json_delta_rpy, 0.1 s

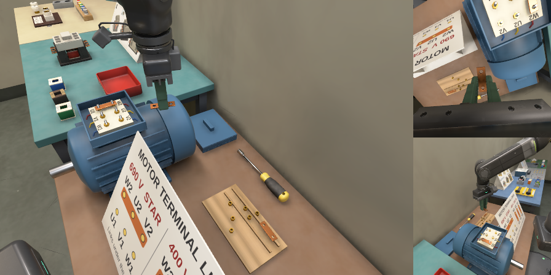R 520 92 312, 1 0 -100, 55 84 0, 15. Base. Camera 270 -278 629, 52 49 -70, 69 -72 1

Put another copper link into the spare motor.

{"arm": {"position": {"x": -10.2, "y": 23.5, "z": 2.7}, "rotation": {"roll": -0.2, "pitch": 0.0, "yaw": 3.1}, "grip": 0.00}}
